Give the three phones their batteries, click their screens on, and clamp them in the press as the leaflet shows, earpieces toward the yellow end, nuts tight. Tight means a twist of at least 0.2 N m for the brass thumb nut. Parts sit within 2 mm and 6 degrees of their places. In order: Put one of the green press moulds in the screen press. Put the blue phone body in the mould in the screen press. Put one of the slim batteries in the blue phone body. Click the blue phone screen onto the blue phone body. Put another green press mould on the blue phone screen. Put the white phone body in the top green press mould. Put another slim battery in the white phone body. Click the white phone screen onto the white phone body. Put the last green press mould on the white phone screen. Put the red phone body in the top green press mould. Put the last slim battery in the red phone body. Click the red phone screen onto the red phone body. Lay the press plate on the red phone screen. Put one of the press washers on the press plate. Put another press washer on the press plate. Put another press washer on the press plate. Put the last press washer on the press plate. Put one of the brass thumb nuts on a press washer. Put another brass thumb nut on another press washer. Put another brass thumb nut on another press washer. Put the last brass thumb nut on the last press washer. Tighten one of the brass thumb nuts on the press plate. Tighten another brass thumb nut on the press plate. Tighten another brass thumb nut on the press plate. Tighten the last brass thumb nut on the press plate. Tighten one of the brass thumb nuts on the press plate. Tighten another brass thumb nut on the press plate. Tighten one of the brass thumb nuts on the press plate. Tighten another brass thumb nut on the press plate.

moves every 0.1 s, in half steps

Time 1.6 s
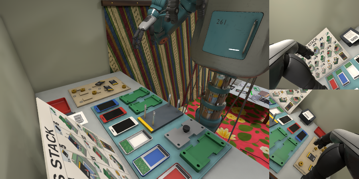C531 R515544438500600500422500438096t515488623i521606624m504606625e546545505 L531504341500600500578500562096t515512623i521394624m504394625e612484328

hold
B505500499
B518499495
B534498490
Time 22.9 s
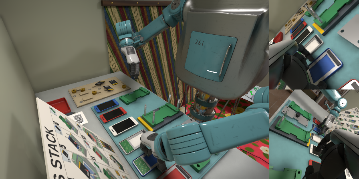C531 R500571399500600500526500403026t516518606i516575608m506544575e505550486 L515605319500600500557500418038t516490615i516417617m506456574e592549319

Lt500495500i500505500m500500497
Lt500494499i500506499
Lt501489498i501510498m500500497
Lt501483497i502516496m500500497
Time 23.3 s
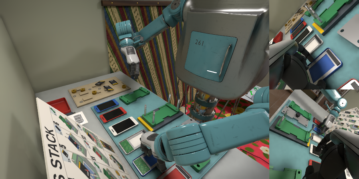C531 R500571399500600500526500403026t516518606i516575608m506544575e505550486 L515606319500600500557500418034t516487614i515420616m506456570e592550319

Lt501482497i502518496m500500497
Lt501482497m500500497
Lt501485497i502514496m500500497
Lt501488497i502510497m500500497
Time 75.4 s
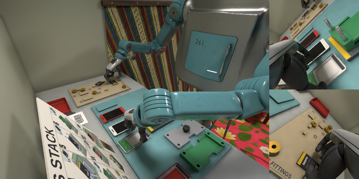C531 R468601448500600500418500443025t516519606i517575608m506543574e543564507 L502598338500600500561500421040t515491617i515415617m506457574e584548326

hold
hold
hold
L500514500
L499526499500498500500
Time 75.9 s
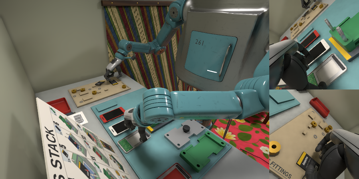C531 R468601448500600500418500443025t516519606i517575608m506543574e543564507 L501599338500600500561500421040t515491617i515415617m506457574e583548327

L500530500
L500526500
L500522500
L500516500t500499498i500501499
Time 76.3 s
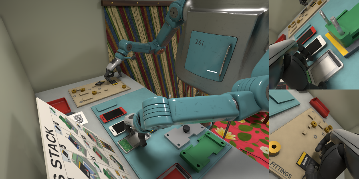C531 R468601448500600500418500443025t516519606i517575608m506543574e543564507 L501604338500600500562500421040t515491617i515415617m506457574e583549328

L500510500t500497500i500504500m500500499
L500506500t500499497i500501498m500499500
Lt500498500i500502500
Lt501493500i501506499m500500498
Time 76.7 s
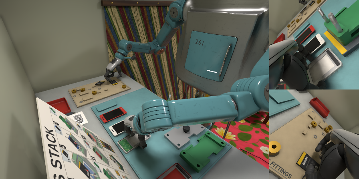C531 R468601448500600500418500443025t516519606i517575608m506543574e543564507 L501606338500600500562500422037t515489615i515418616m506456574e583549329

Lt501486498i501514497m500500497
Lt501480496i502518495m500500497
Lt501482496m500500497
Lt501487497i502511497m500500497
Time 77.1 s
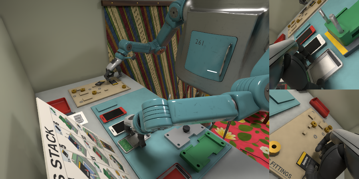C531 R468601448500600500418500443025t516519606i517575608m506543574e543564507 L501605338500600500562500422031t515485614i515422615m506456570e583549329

Lm500500497
Lt501488498i501511497m500500497
Lt500486497i501512496m500500497
hold
Lt501485496i502514495m500500497
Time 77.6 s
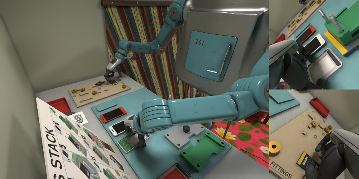C531 R468601448500600500418500443025t516519606i517575608m506543574e543564507 L501605338500600500562500422031t515485613i515422614m506456566e583549329

hold
L500502500
L500486500t501484496i502515495m500499499
L500464500501500499500
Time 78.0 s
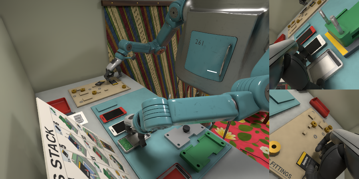C531 R468601448500600500418500443025t516519606i517575608m506543574e543564507 L501603338500600500562500421031t515485613i515422614m506455563e583549328

L500428500501500499500
L501402501503502497500
L509388508504504496500
L522392520505504494500e503474473
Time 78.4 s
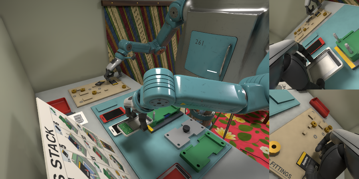C531 R468601448500600500418500443025t516519606i517575608m506543574e543564507 L503583339502600502561501421032t515485613i515422614m506455563e583545324

L549428547504504493500e524504476
L573468574503504494500e545536487
L588494588504504496500e555550496
R500498500 L589502589505504494500
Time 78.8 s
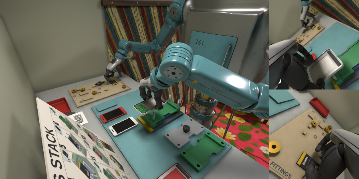C531 R468601448500600500418500443025t516519606i517575608m506543574e543564507 L518576355505600504559500419032t516485613i515422614m506455563e591550321

L586518586507504493500
L576538577505502494500
L549560550504502496500
L521572522
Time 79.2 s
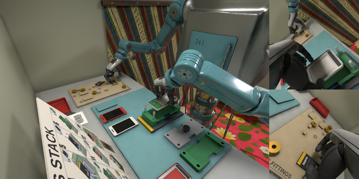C531 R468601448500600500418500443025t516519606i517575608m506543574e543564507 L531585368509599507557500418032t516485613i515422614m506455563e601559323

L505562507
L501540501
L500520500
hold
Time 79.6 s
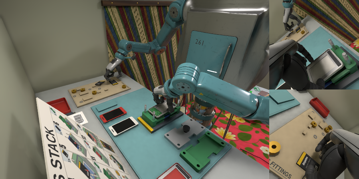C531 R468601448500600500418500443025t516519606i517575608m506543574e543564507 L531592369509599507557500418032t516485613i515422614m506455563e604562325

hold
hold
L500500500497500506500
L499502501495502509500
L499508501
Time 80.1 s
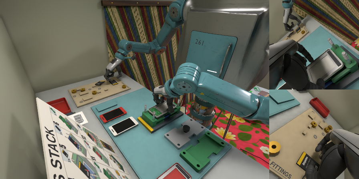C531 R468601448500600500418500443025t516519606i517575608m506543574e543564507 L531593369506600505557501418032t516485613i515422614m506455563e605562325

L500514500499500501500
L500516500
L500514500
hold
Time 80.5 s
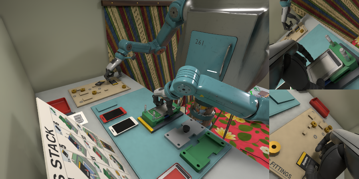C531 R468601448500600500418500443025t516519606i517575608m506543574e543564507 L531596369505600504557501418032t516485613i515422614m506455563e606563326

L500502500
hold
hold
R499514499 Lt500492498i501508498
R499526499 L500498500t500501500i500501500
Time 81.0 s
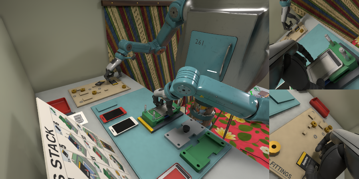C531 R468602448500600500418500443025t516519606i517575608m506543574e543564507 L531596369505600504557501418032t516485613i515422614m506455563e606563326

R500530500 L500496500t500501502i500499502
R501528501 L500490500i500498504
R500522500 L500472500t500502503m500500501
R501514499 L501448499t500503502i500497502m500501505
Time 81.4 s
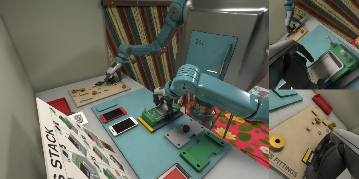C531 R468607448500600500418500443025t516519606i517575608m506543574e545565506 L531593369505600504557501418034t515486615i515420617m506455563e605562325

R500506500 L500420497500498500500t500504501i500497500m500502507
R500504500t500502500i500497500 L504402490499494501500i500497499m500501508
Rt501508500i501492500 L518414460499484501500i500497499m500500506
Rt501504500i500499500 L535442423499478501500t500501500i500498500
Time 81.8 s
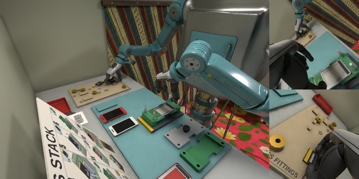C531 R468608448499600500418499443021t516521606i517572607m506543574e545565505 L532575365504600504561501421039t516490616i515416617m506457572e603557320

Rt500502499i500498499m500500498 L545470397497474503500m500500502
Ri500498499m500500497 L549490390496474502500e586490456
Rt500502499i500496499m500500497 L549500390496474502500e589490465
Rm500500497 L546502396496476502500
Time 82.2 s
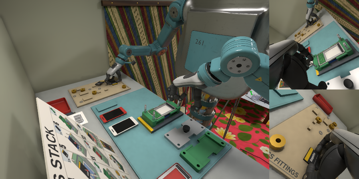C531 R468608448499600500418499443020t516523606i517572607m506543572e545565505 L542571343501600502575501434040t516491616i515415617m506457574e620555311

Rm500500497 L536502416496480502500
Rm500500497 L524500441497486500500
Rm500500497 L513500468
hold
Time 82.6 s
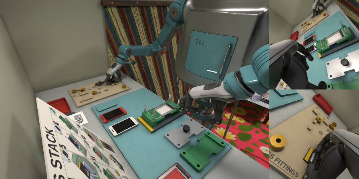C531 R468608448500600500418500443020t516523606i517572607m506544568e545565505 L549571329500600500582500443040t516491616i515415617m506457574e631552307

hold
hold
R501482499
R505462494
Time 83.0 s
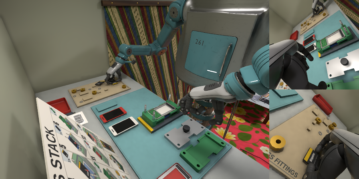C531 R468606448500600500418500443020t517523606i517571607m506543567e545565506 L549571329500600500582500442040t516491616i515415617m506457574e631552307

R519438474500504500500t500504499i500496499m500501499
R536426452500508500500
R557436428500512500500i501495499m500501497
R571458410499512499500
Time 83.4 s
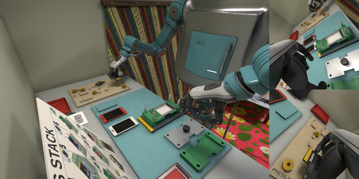C531 R478593436500600500414500449020t517523606i517571607m506545565e543567502 L549571329500600500582500442040t516491616i515415617m506457574e631552307

R579478401499512499500
R580490397500512500500
R580498397500512500500
R580502397501512499500
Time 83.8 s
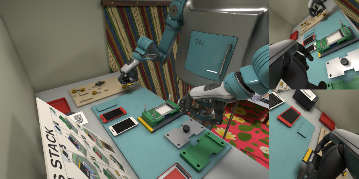C531 R495591415500600500410500457020t517523606i517571608m506545564e547575485 L549571329500600500582500442040t516491616i515415617m506457574e631552307

R579514401501510499500
R572532409500510500500e525514436
R550558440500510500500e519506476
R524576471500508500500e510500507
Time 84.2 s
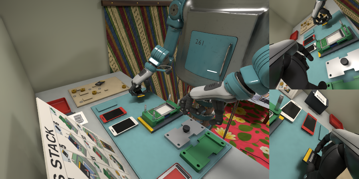C531 R508600399500600501407500464020t517523606i517571608m506545564e552579472 L549571329500600500582500442040t516491616i515415617m506457574e631552307

R508568491499504499500e505500518
R503546500i500497499m500500499e504498517
R500522500t500501500i500499500
Rt500499500i500501500m500500501
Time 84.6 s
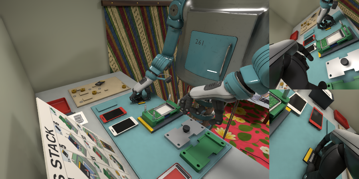C531 R509608398500600500406500465020t517522607i517571607m506545563e553579475 L549571329500600500582500442040t516491616i515415617m506457574e631552307

R500502500500500500500t500498500m500500501
Rt500497500i500503500
Rt500497500i500503500
Rt499497500i499504500
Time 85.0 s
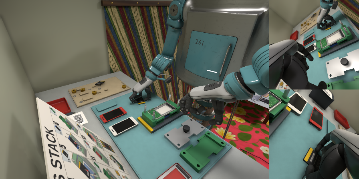C531 R509608398500600500406500465025t516519606i517574607m506545564e553579475 L549571329500600500582500442040t516491616i515415617m506457574e631552307

hold
Rt500498500i500503500
R500496500i500502500m500499505
R500492500m500500506
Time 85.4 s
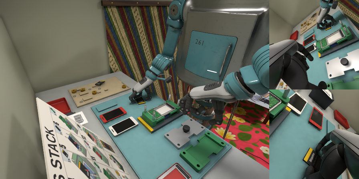C531 R509607398500600500406500465028t516517606i517577607m506544567e553579475 L549571329500600500582500442040t516491616i515415617m506457574e631552307

R500486500m500500506
R500482500500498500500t500502500i500498500m500500506
R500480500500488500500
R499480501500474500500
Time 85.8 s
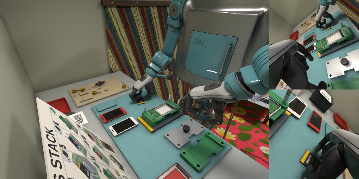C531 R509604398500600500409500459026t516519606i516576607m506544573e552578475 L549571329500600500582500442040t516491616i515415617m506457574e631552307

R499486501500446500500t500502500i500498500
R500490500500420500500t500500499i500499500
R499494501500406500500t500499500
R499494501499402499500t500499500
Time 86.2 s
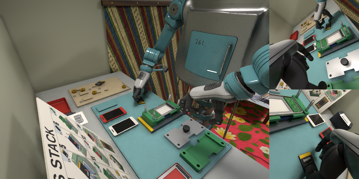C531 R509602398499600501446500416025t516519606i516574607m506544574e539573486 L548571329500600500582500442040t516491616i515415617m506457574e631552307

R499494504499402499500
R499494504499402499500
R497496506500402497500
R496498507500402497500
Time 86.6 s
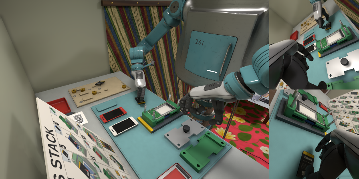C531 R509601400499600501515501401025t516519606i516574607m506544574e519560493 L549571329500600500582500442040t516491616i515415617m506457574e631552307

R496498507500402497500e443468467
R497500506500400497500
R499500504499400499500
R497500506499400499500
